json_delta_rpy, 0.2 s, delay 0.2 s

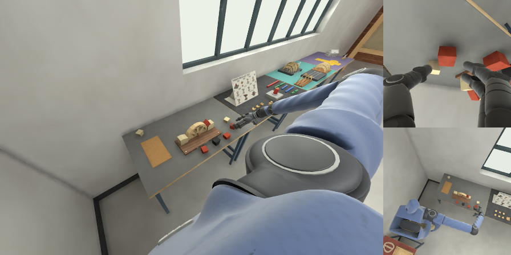R 505 -928 59, 62 23 -75, -35 94 0, 69, tips 0 -47 176, 15 46 178, -15 45 178. Base. Head -40 45. Camera 113 -64 874, 54 -45 -71, -64 -76 0

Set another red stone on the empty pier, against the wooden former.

{"arm": {"position": {"x": 2.7, "y": 0.8, "z": -15.7}, "rotation": {"roll": -0.1, "pitch": -0.3, "yaw": -0.2}, "grip": 0.36, "thumb": {"thumb_x": 0.0, "thumb_y": 2.5, "thumb_z": 0.0}, "index": {"index_x": 0.0, "index_y": -1.5, "index_z": 0.0}, "middle": {"middle_x": 0.0, "middle_y": -1.5, "middle_z": 0.0}}}
